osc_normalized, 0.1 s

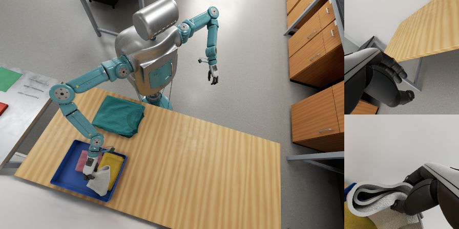R 397 -716 990, 27 -40 -88, 48 -73 48, 9, tips 15 33 125, 22 58 126, 4 57 126. L 372 318 992, 17 -5 -98, -95 26 -18, 28, tips 15 -25 124, 21 -69 125, 4 -69 125. Base. Camera 618 -388 1887, -23 29 -93, 64 76 7

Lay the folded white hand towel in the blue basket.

[-0.012, 0.013, -0.006, 0.000, 0.000, 0.000, 1.00, 0.000, 0.000, 0.000, 0.000, 0.000, 0.000, 0.000, 0.000, 0.000, 0.000, 0.000, 0.000, 0.000, 0.000, 0.000, 0.40, 0.000, 0.000, 0.000, 0.000, 0.000, 0.000, 0.000, 0.000, 0.000, 0.000, 0.000, 0.000]
